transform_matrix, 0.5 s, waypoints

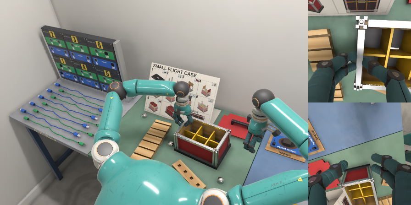R 427 -249 248, 0 0 -100, -97 26 0, 45, tips 0 -32 145, 12 30 146, -12 30 147. L 503 115 136, 6 4 -100, -6 -100 -5, 6, tips 0 12 144, 12 -11 146, -12 -11 146. Base. Camera -337 -371 1124, 60 47 -65, 52 -84 -12
right matrix: -0.260 -0.966 -0.004 0.427 -0.966 0.260 -0.001 -0.249 0.002 0.004 -1.000 0.248; gripper: 0.045; thumb: 0.000 -0.032 0.145; index: 0.012 0.030 0.146; middle: -0.012 0.030 0.147
left matrix: 0.997 -0.059 0.057 0.503 -0.062 -0.997 0.043 0.115 0.054 -0.047 -0.997 0.136; gripper: 0.006; thumb: 0.000 0.012 0.144; index: 0.012 -0.011 0.146; middle: -0.012 -0.011 0.146
base: 0.000 0.000 0.000

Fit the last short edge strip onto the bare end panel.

right thumb: 0.000 -0.031 0.145; index: 0.012 0.031 0.146
left matrix: 0.998 -0.061 0.006 0.503 -0.061 -0.997 0.045 0.115 0.004 -0.046 -0.999 0.126; gripper: 0.000; thumb: 0.000 -0.012 0.131; index: 0.012 0.007 0.137; middle: -0.012 0.008 0.137
